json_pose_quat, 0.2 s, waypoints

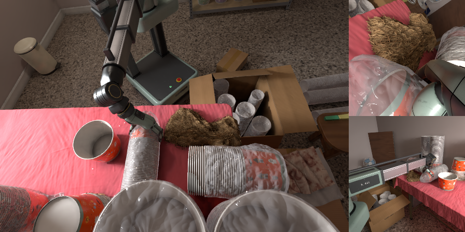R 683 -499 792, 12 -35 -93, 71 69 -16, 96, tips 16 -17 121, 20 110 122, 3 107 124, -13 108 120. Camera 1032 -534 1450, -43 23 -87, 66 74 -13
{"arm": {"position": [0.683, -0.499, 0.792], "rotation": [0.123, 0.370, 0.910, -0.140], "gripper": 0.096, "thumb": [0.016, -0.017, 0.121], "index": [0.020, 0.110, 0.122], "middle": [0.003, 0.107, 0.124], "ring": [-0.013, 0.108, 0.120]}}

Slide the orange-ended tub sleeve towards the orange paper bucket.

{"arm": {"position": [0.646, -0.450, 0.790], "rotation": [0.122, 0.374, 0.909, -0.138], "thumb": [0.014, 0.021, 0.124], "index": [0.020, 0.083, 0.128], "middle": [0.004, 0.095, 0.125], "ring": [-0.012, 0.104, 0.122]}}
